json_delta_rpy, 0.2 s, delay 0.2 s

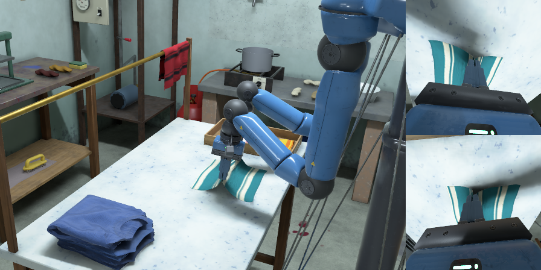R 419 -99 71, 10 1 -100, -98 -14 -10, 2. L 391 116 71, 11 1 -99, 98 14 11, 2. Base. Camera -20 1345 759, 34 -85 -39, -92 -39 5

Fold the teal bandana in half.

{"right": {"position": {"x": 18.3, "y": 8.7, "z": 15.9}, "rotation": {"roll": 0.8, "pitch": -3.6, "yaw": 2.7}, "grip": 0.00}, "left": {"position": {"x": 6.5, "y": 6.0, "z": 16.4}, "rotation": {"roll": 0.8, "pitch": -3.5, "yaw": 3.1}, "grip": 0.00}}
